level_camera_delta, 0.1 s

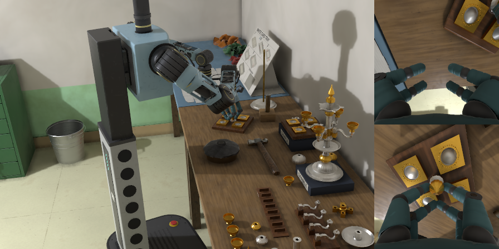R 144 920 1897, 0 100 0, 70 0 -72, 20, tips 19 -18 130, 19 18 130, -19 5 125, -19 -4 126. L 40 891 2029, 0 100 0, -1 0 -100, 34, tips 19 25 110, 19 -25 109, -19 -25 110, -19 25 110. Base. Camera 967, -3 45 89, 100 6 0

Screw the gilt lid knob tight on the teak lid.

R495500509501563500485t500531482i500455464m500470475r500530475 L500500500500500500499t500501501i500500500m500500500r500500500
